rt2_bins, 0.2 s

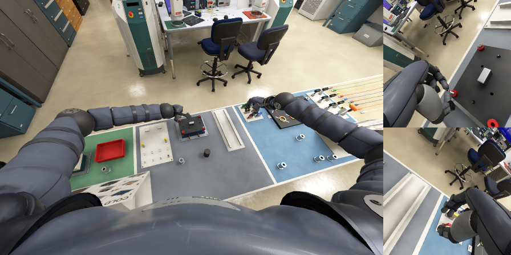R 576 -337 152, 0 0 -100, 97 24 0, 25, tips 15 27 125, 24 67 126, 6 66 125, -10 40 66, -22 39 60. L 582 72 83, 0 0 -100, -96 27 0, 0, tips 18 -35 106, 19 -55 107, 7 -44 69, -10 -41 61, -22 -40 55. Base. Head 0 59. Camera 119 -1 735, 52 0 -85, -1 -100 0

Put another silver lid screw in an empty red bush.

0 128 128 128 128 128 128 188 128 128 128 128 128 128 128 128 128 128 128 128 128 128 128 128 128 124 128 128 128 255 127 128 129 128 129 128 128 128 128 128 128 128 128 128 128 128 128 128 128 128
